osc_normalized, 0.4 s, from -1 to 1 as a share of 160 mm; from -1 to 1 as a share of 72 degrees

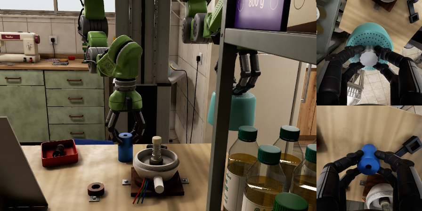R 471 -80 71, 0 0 -100, -23 97 0, 19, tips 20 -17 145, 18 17 145, -18 20 146, -18 -21 146. L 581 199 252, 0 0 -100, -90 -44 0, 18, tips 18 16 146, 18 -18 146, -18 -15 146, -18 13 145. Base. Camera 1284 -79 409, -95 11 -28, 11 99 2

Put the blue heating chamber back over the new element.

[0.000, 0.000, 0.026, 0.000, 0.000, 0.000, 0.94, 0.000, 0.000, 0.000, 0.000, 0.000, 0.000, 0.000, 0.000, 0.000, 0.000, 0.000, 0.000, 0.000, 0.000, 0.000, 0.000, 0.000, 0.000, 0.95, 0.000, 0.000, 0.000, 0.000, 0.000, 0.000, 0.000, 0.000, 0.000, 0.000, 0.000, 0.000, 0.000, 0.000, 0.000]
